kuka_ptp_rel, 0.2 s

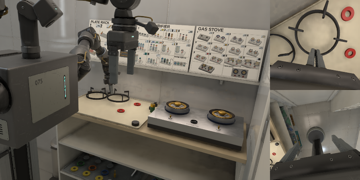R joints 164 -1 -141 93 -32 72 -172, 450 -75 479, 0 0 -100, 0 -100 0, 110. L joints 44 123 -111 80 -20 28 -70, -14 834 88, 12 12 -99, 71 -71 -1, 6. Torso joints 723. Base. Camera 688 -652 631, -31 90 -30, 94 34 5

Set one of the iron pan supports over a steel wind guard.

R: PTP_REL {A1 0.01, A2 -0.05, A3 0.09, A4 0.01, A5 -0.02, A6 -0.01, A7 0.09}
L: PTP_REL {A1 -3.94, A2 2.58, A3 7.53, A4 8.66, A5 -2.86, A6 -4.44, A7 3.64}
L: GRIP(0.1)
